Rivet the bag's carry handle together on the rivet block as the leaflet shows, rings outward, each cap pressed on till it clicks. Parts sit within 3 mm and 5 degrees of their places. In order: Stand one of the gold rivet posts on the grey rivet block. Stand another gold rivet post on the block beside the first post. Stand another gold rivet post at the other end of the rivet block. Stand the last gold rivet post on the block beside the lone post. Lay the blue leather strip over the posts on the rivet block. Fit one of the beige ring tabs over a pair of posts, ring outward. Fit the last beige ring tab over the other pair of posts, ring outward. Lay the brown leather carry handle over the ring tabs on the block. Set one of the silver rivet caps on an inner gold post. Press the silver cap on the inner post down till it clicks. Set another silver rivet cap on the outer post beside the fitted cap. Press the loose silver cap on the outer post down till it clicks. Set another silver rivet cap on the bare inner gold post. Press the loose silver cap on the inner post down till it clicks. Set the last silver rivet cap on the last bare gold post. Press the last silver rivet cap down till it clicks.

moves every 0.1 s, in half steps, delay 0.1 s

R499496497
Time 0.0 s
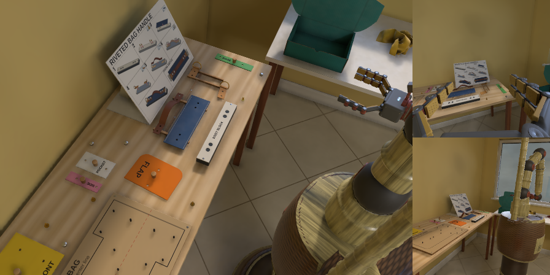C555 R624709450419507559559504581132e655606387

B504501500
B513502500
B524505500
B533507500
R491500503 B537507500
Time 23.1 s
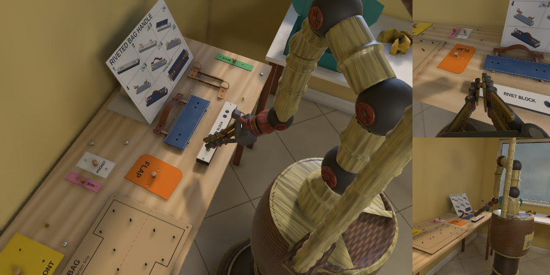C555 R525774435427568511515501599004e579623417

R552506526500526500500
R538506519500520500500
R523502513501514498500
R512498508
R504498501500502500500
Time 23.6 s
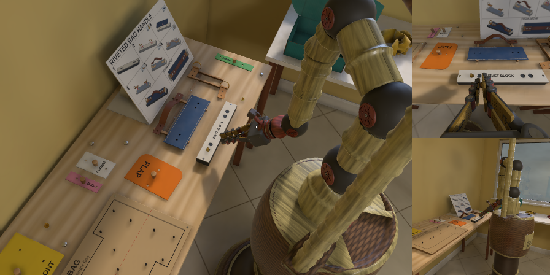C555 R537776442432568526536500593004e586625417

hold
hold
hold
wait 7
R483498500498500496500
R463502504497500491500
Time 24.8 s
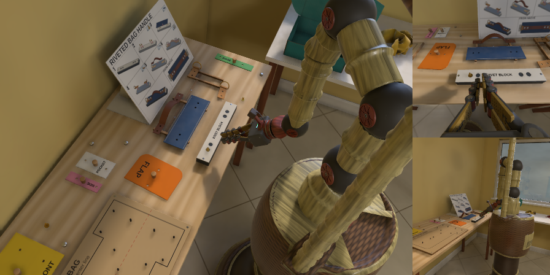C555 R537776442432568527537500593004e586625417

R447506507496500485500
R442510506494500484500
R457516502495500489500
R481520499
R498516499500500500500
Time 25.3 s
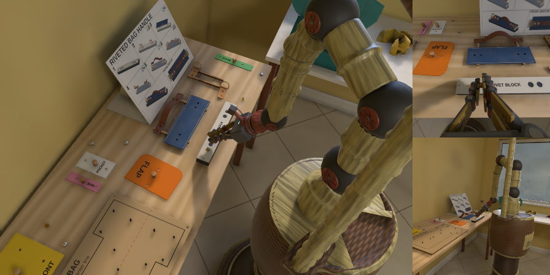C555 R526778443440576524537500593004e574623413

R504508501
R502502501502500501500
R497500501502500504500
R500502500503500509500
R504502498504500515500
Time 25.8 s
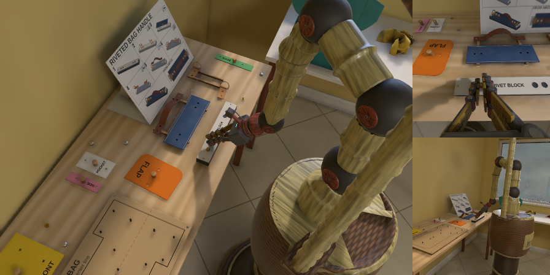C555 R525782444440576524537500593004e573626415

R504502498504500512500
hold
hold
R501498498501500498510
R501498498501500498507
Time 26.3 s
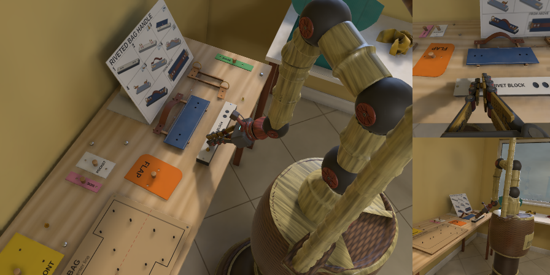C555 R525782443434571526537500593004e575630418

Re489498524
Re487502525
hold
hold
R501496498
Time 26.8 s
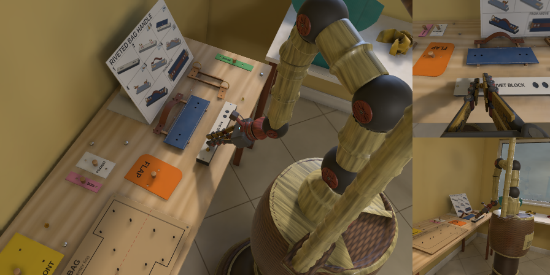C555 R525782443435571526537500593012e573629419

R500480500
R495462497499498502511
R469456481499492502500
R443464463500484500500
R417480451502480501500
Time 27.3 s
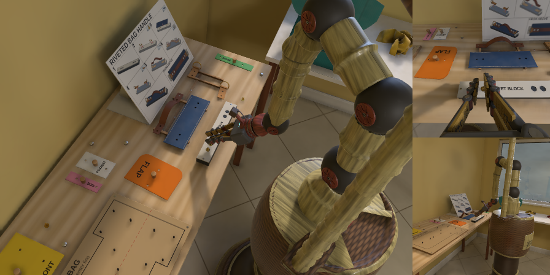C555 R522776442434571524535500594013e574624415

R406494445501476503500
R404500441499474502500
R406498443499476502500
R409498442501478503500
R408498444501478503500
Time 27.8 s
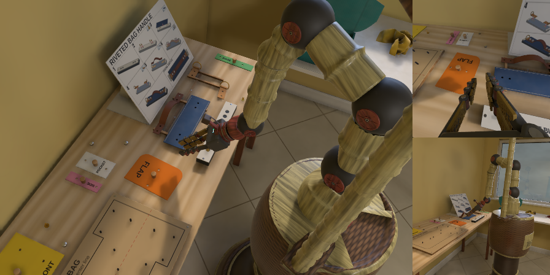C555 R501774430430571512517500598024e560623407

R406498443499478504500
R406500443498478503500
R408500444499480502500
R406498445501482503500
R409498445501484503500
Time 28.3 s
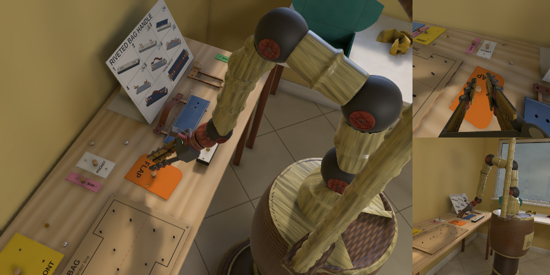C555 R473775413428570498497500600024e547627400

R408498444498484503500
R408498444499484502500
R409500445499484502500
R408498447501486503500
R406498445499486504500
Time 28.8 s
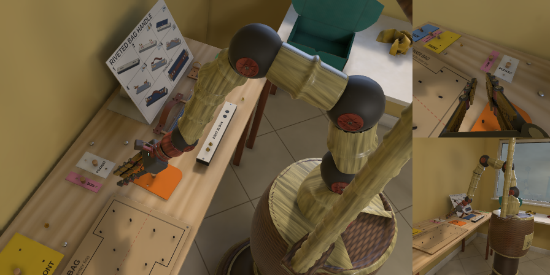C555 R449776398429569487483500598024e534631392

R408498444499488502500
R408498447499488502500
R408498447501488503500
R408500447499490504500
R408498447498490503500
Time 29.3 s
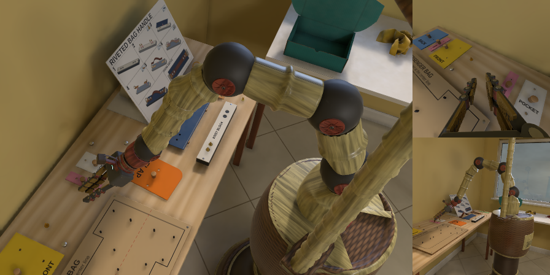C555 R423776383430568479471500596024e522638385

R409500445499490502500
R413502447501492503500
R419508452501492503500
R436508463499494502500
R455506474499496502500
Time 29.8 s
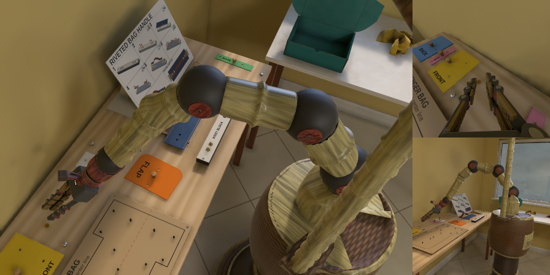C555 R399778369431567473463500593024e510648378

R473502486
R486500493
hold
hold
hold
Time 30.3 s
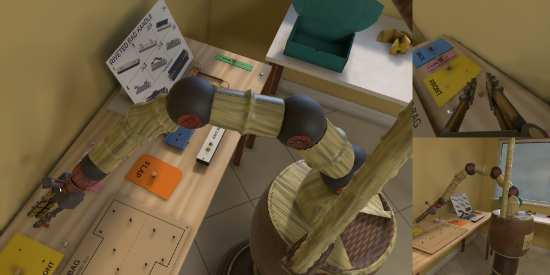C555 R391780365431567471462500592024e506653376

hold
hold
R504496501
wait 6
R518502502
R529510503
R527524504
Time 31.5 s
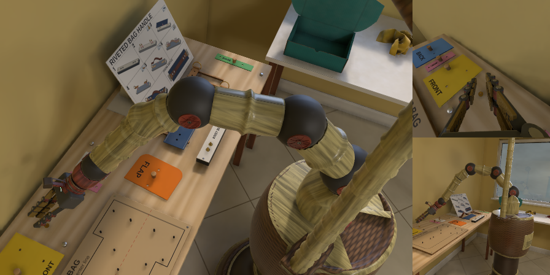C555 R392780365431567471462500592024e506653377

R513532502
R504532501
R503518499
R503504499
hold
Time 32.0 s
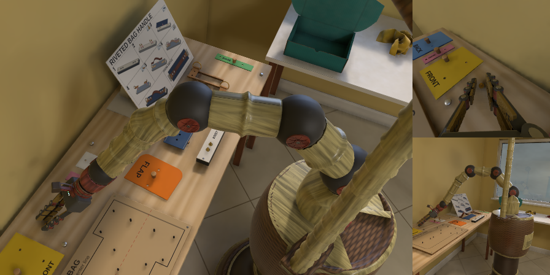C555 R395788366431567471462500592024e505657377

hold
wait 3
R504494501500500500489
R504492501500500500476
hold
hold
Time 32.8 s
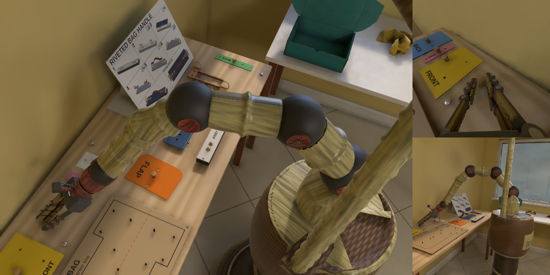C555 R395787366431567471461500592023e505657377

hold
R503494499
hold
hold
hold
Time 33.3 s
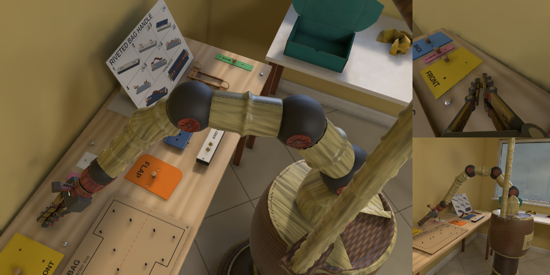C555 R395787366431567471462500592005e505657377

hold
hold
R503476499
R508456503
R528438516500502500500
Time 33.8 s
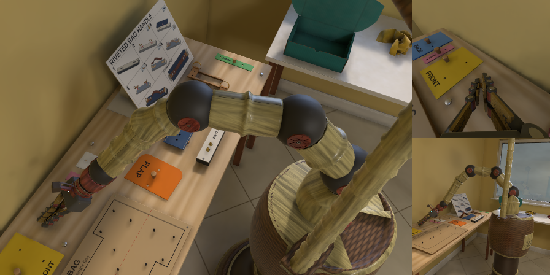C555 R395786366431566471462500592004e506656377

R552438531500504500500
R572454547500506500500
R587480557500508500500
R593496562500508500500
R595498560498510499500
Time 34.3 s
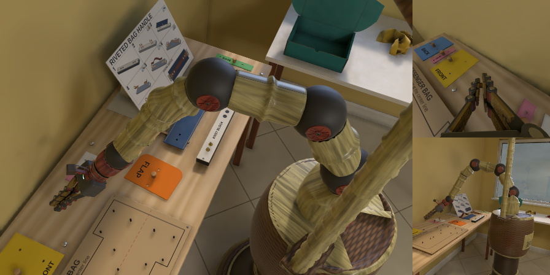C555 R409774375429566475466500594004e516642381

R595498560498510499500
R595498560500510500500
R593498562500510500500
R595498563501512498500
R595498563501512498500
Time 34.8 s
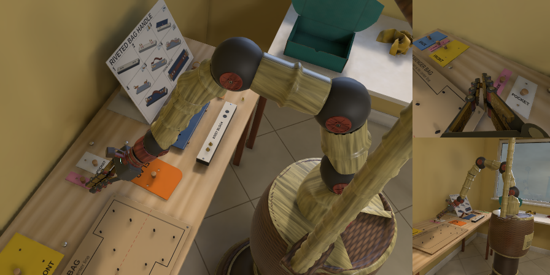C555 R430774390427566480474500597004e528636390

R595496563500514500500
R593496562500514500500
R593498562500514500500
R593498562501516498500
R593496562501516498500
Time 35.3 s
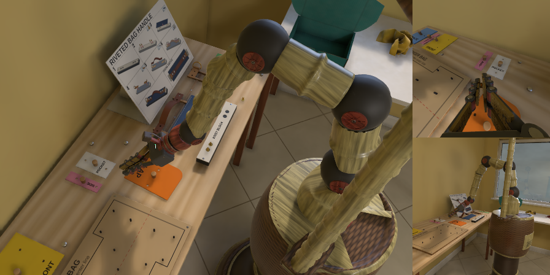C555 R457774408426566490486500599004e541631398

R593496562500518500500
R595498563500518500500
R594498565500520500500
R594496565501520498500
R595496563501520498500
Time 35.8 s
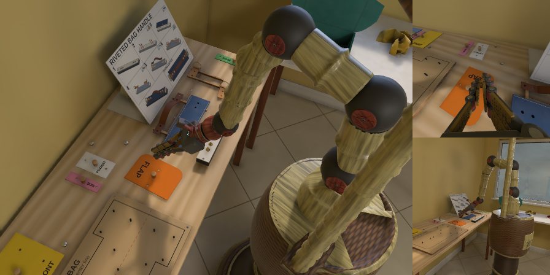C555 R481774424425566501502501600004e554628405

R593496562500520500500
R595498563500522500500
R594498565501524498500
R594498565501524498500
R594496565501524498500
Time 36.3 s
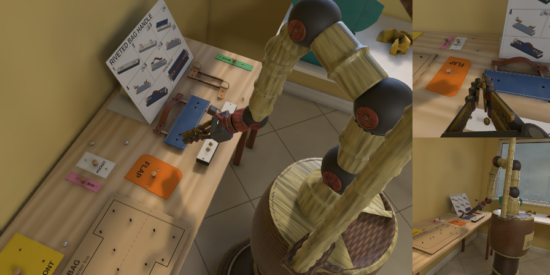C555 R505773441427566515521501598004e568626413

R595498563500524500500
R595498563500526500500
R595500563501526498500
R595500563501526498500
R592504561501526498500
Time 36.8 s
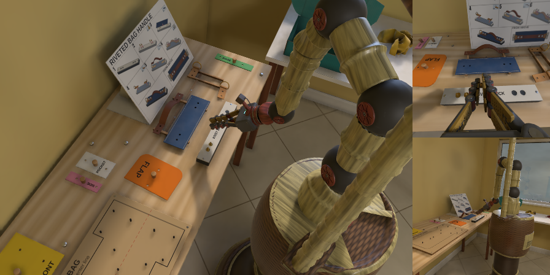C555 R530773457431566531541501591004e583625419

R587508557499524497500
R569508548499520497500
R551506535501514498500
R532504520501510498500
R518500510500506500500
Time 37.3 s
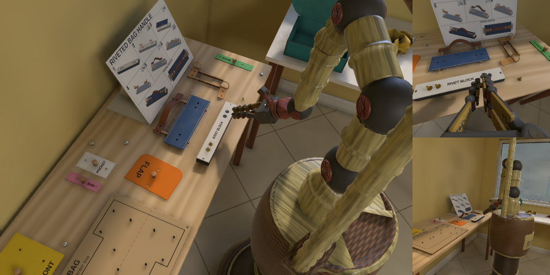C555 R549775471439567542557500582004e594627423

R507498505
hold
hold
hold
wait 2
R499496494
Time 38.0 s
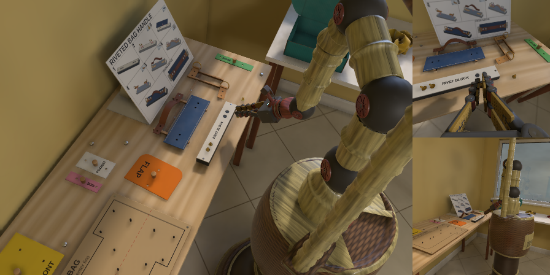C555 R551776473440567544559501581004e595627424

hold
hold
hold
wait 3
R482498505498500496500
R465500512496500492500
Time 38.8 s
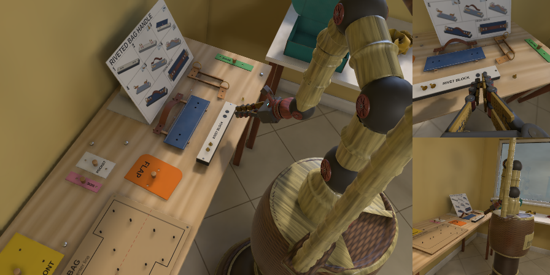C555 R551776472440567544559501581004e595627424

R448504520492500487500
R445508520490500486500
R459514513492500490500
R481520506
R498518499
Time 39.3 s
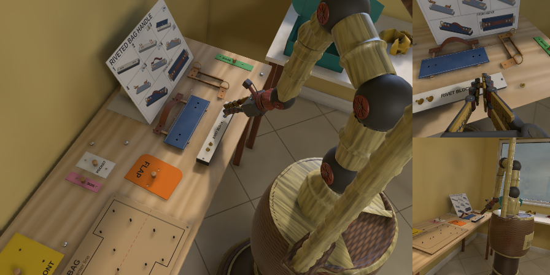C555 R540778477447575539559500581004e584626423

R501508498
R500502500
R497500501502500504500
R499502497506500509500
R503500495509500511500
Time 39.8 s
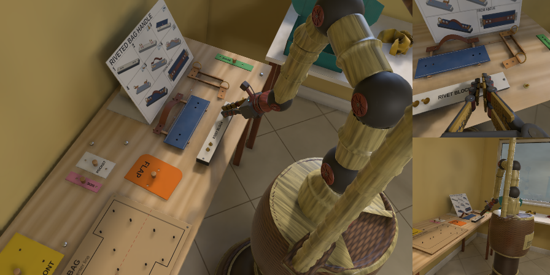C555 R539782477446574539559500581004e584629426

R505500496506500509500
R502500497502500504500
R501498498
hold
R501498498500500500510
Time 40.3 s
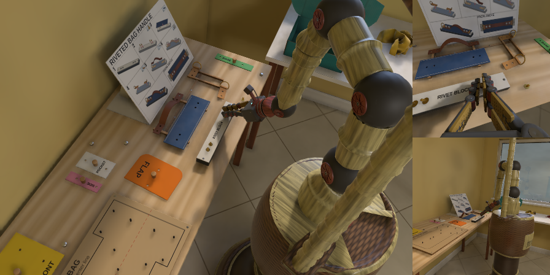C555 R539782477441569543559500581004e585633427

R501498498500500500507
hold
hold
hold
hold
R499496497
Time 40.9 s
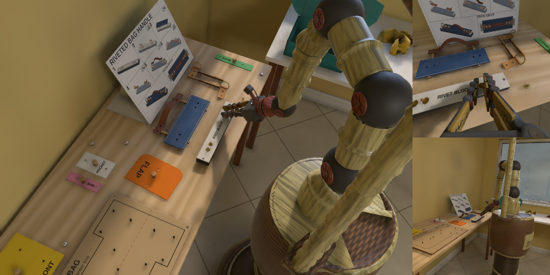C555 R539782477442569543559501581012e585632427

R501482498
R504466505500500500511
R517458524500506500500
R535464544500512500500
R551484564500514500500
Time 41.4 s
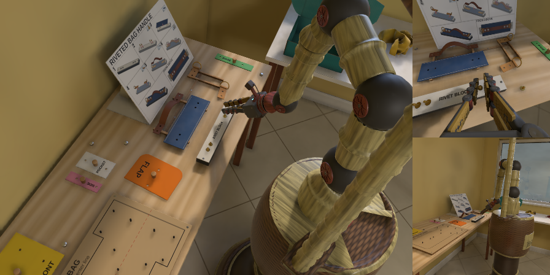C555 R540778478442569543560500580013e587628424

R557504576499516497500
R558518574499516497500
R553518568500516500500
R543516551500512500500
R529508535501510498500
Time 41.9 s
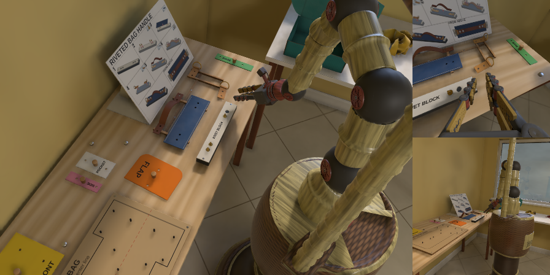C555 R553778496448570549570501572024e594631431

R516504519
R510500510501504498500
hold
hold
Re497496532
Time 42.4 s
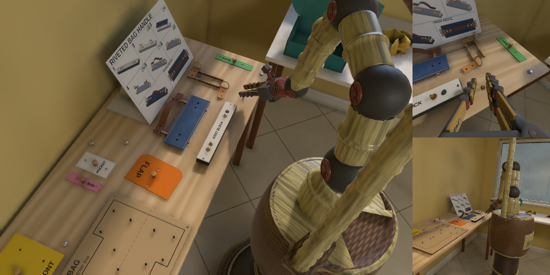C555 R559780503452570552574500567024e595633434

Re497496532
hold
hold
hold
hold
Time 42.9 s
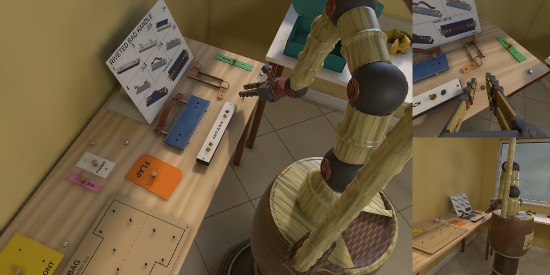C555 R559780504452570553574500567024e595632436

hold
hold
R500510500
R502522501
R502530501
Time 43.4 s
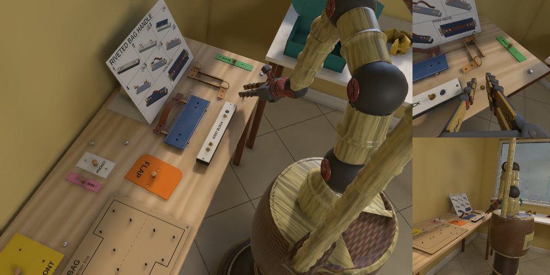C555 R559782504452570553574500567024e595633437

R502530501
R500522500
R499514497
hold
hold
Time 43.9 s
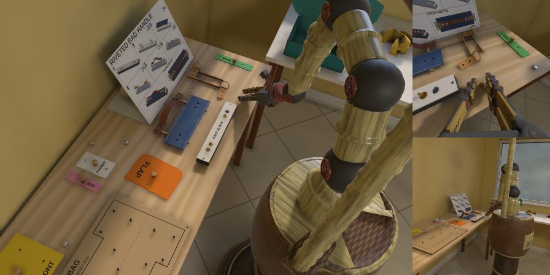C555 R559788504452570553574500567024e595639441

hold
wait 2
R499498497500500500489
R501494498499500502476
Re499496509
R499494497500500500500
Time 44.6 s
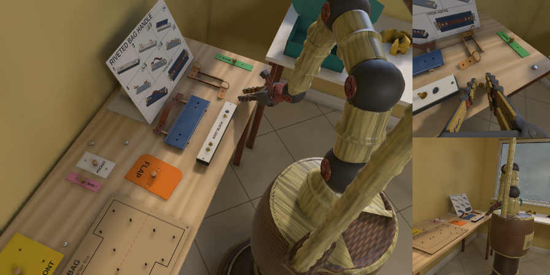C555 R559788505452570553574500567024e595639441

R499496497
hold
hold
hold
hold
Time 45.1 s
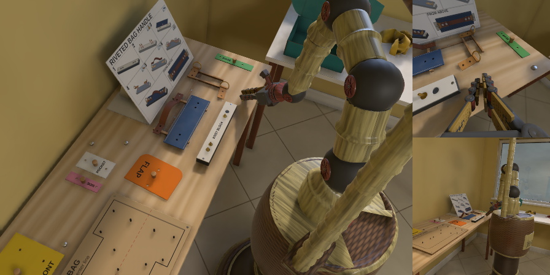C555 R559788505452570553574500567005e595639441

hold
R499496497
hold
hold
R501476496
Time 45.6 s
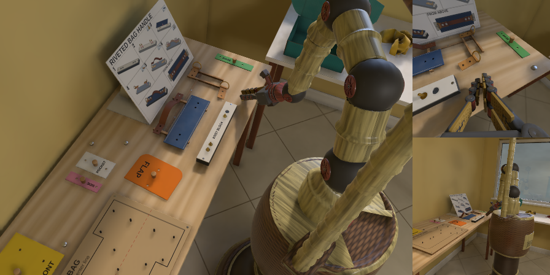C555 R559787505452570553574500567004e595639441

R498456492
R491440467500494500500
R483442437500488500500
R477460414500484500500
R475484405499482502500
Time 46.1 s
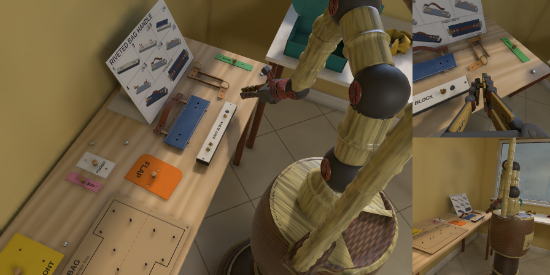C555 R557776496450570550571500571004e595629433

R477498416499484502500
R483500437499486502500
R489500459
R494500477500496500500
R496498488
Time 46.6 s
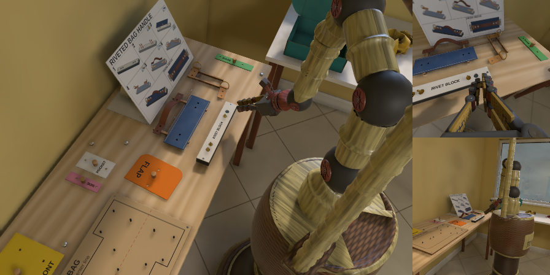C555 R553776479445570544563500578004e594626428

R499496494502498501500
Re496500512
hold
hold
hold
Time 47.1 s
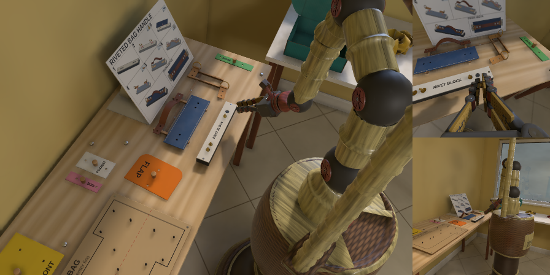C555 R553776479444570544562500579004e594626428

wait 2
R485498504496500495500
R468500512493500493500
R450504519491500489500
R445508520490500486500
R461514514492500490500
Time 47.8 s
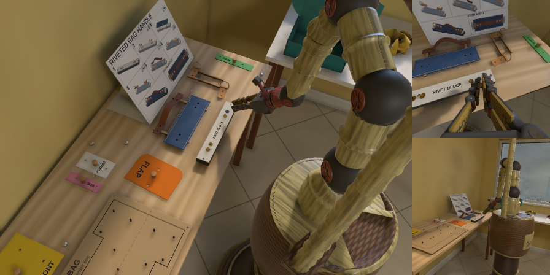C555 R547777481447574541562501578004e588625428

R482518505
R498516499500500500500
R501508498
R501502498502500501500
R498502499503500502500
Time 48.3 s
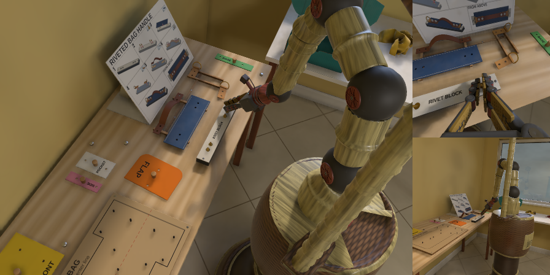C555 R541781484451578538562500578004e583627430

R499500497506500509500
R502498497509500511500
R502498497508500510500
R501498498
hold
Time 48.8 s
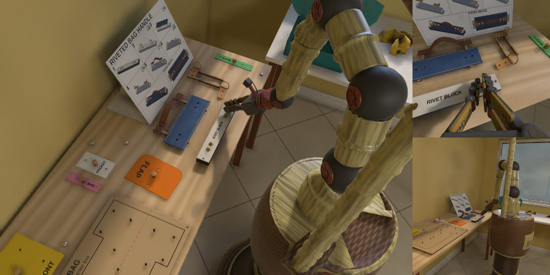C555 R541782483446573542562500578004e585630431

hold
R499498497501500498510
R499498497500500500507
R499498497500500500500
hold
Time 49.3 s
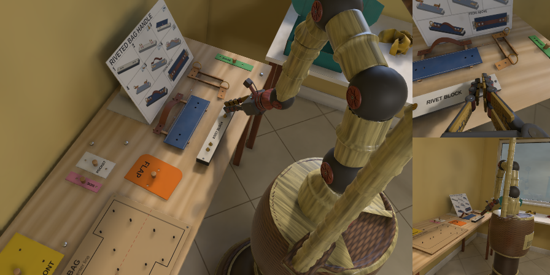C555 R541782483446573542562500578004e585631431

hold
R501498498
R501488498
R501470498
R494458498499492497540
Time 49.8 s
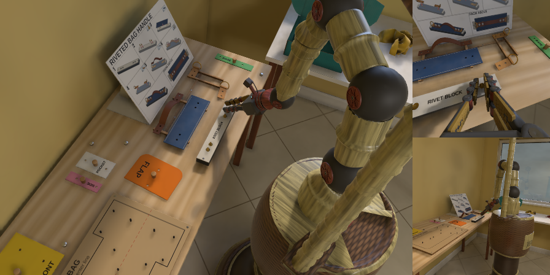C555 R541781483446573542562500578013e585630431

R483460493498480492540
R477472491498472489540
R475486490497468486540
R474496489497466486540
R474498489497466486540
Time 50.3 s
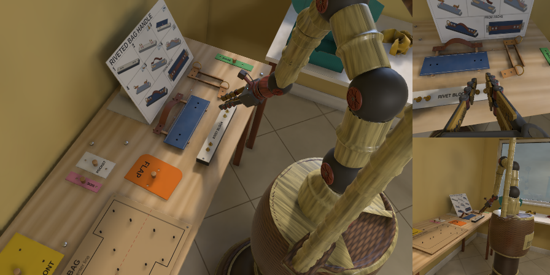C555 R537774482445577532547497588023e584622428

R474498489497466486540
R475498487497466486540
R475498487497466486540
R474498489499466487540
R474498489499466487537
